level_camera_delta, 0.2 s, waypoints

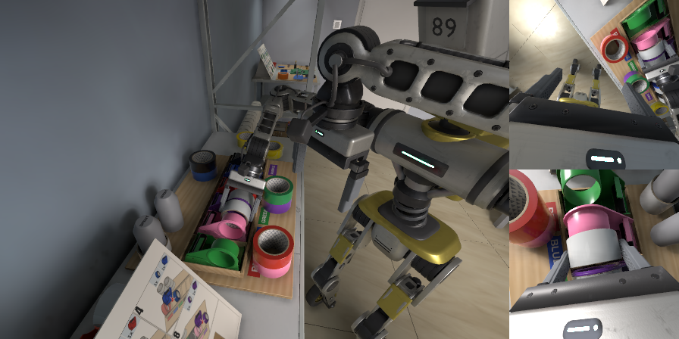R -51 524 488, -31 77 -56, -95 -26 17, 85. L 118 262 315, 0 100 0, -50 0 87, 110. Base. Camera 605, 0 59 80, 100 -1 0

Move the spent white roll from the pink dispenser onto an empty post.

R499476501501499500485 L500500500 B500500500
